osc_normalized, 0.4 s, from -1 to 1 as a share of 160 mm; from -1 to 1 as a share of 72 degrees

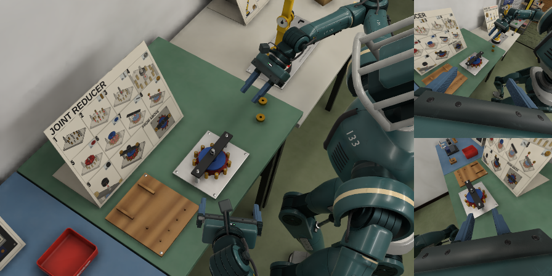R 389 -201 178, 47 61 -63, 78 -62 -2, 40. L 368 266 321, 13 -85 -51, -99 -13 -3, 110. Base. Camera 340 815 1363, 10 -57 -82, -97 -23 4

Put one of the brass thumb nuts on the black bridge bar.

[-0.115, -0.042, 0.019, 0.000, 0.001, 0.025, 0.27, 0.000, 0.000, 0.000, 0.000, 0.000, 0.000, -1.00, 0.000, 0.000, 0.000]
